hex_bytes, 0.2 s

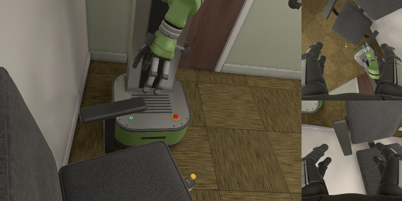R 57 523 552, -30 93 -22, 26 -14 -95, 107, tips 18 -61 147, 18 62 147, -18 62 147, -18 -61 147. L 152 123 356, -10 99 -10, -82 -3 58, 126, tips 18 74 147, 18 -74 147, -18 -74 147, -18 74 147. Camera 1352, 10 75 66, 99 -14 0

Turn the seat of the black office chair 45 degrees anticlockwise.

9316A098780B75F76C25F800800800800800800800800800800800800800800800800800800000800800800800800800800800800800800800
